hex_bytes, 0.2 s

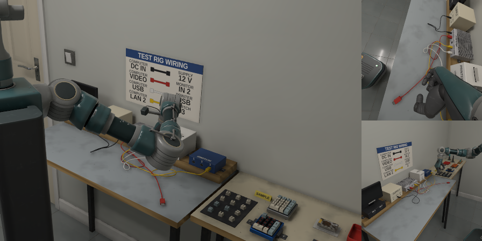R -50 742 1377, 15 88 -46, -49 47 74, 14, tips 18 26 107, 17 67 108, 6 44 74, -10 40 66, -21 39 59. Base. Camera 903, 2 39 92, 100 -5 0

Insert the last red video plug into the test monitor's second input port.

8097EA8EF74F71B57BD9B800800800800800800800800800800800800800800800800800800
